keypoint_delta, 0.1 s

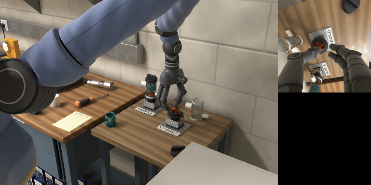R 130 610 1156, 3 100 2, -85 3 -53, 24, tips 0 -23 177, 15 24 178, -15 23 178. Camera 726, -1 43 90, 100 2 0

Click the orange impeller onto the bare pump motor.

R502497503499500499489498492t500495503i500500500m500500500
